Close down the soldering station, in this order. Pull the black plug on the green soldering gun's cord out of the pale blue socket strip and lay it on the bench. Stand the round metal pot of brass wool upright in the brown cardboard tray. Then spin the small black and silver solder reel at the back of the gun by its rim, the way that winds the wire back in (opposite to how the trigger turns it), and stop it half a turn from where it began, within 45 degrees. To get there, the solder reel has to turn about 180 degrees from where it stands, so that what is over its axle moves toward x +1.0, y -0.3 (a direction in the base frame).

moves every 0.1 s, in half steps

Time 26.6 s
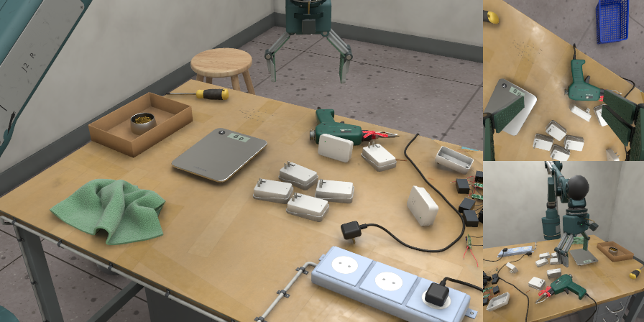C532 R533670617500600500600500493164e449535495

done
